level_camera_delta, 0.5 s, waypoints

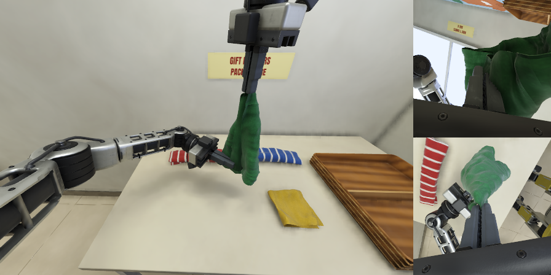R 90 80 297, 0 100 5, 54 4 -84, 2. L 74 306 296, 84 9 -53, 53 0 85, 2. Base. Head 0 35. Camera 521, 0 58 81, 100 0 0

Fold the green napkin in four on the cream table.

R500500500500500500498 L502500502500500500499 B500500500 E499500
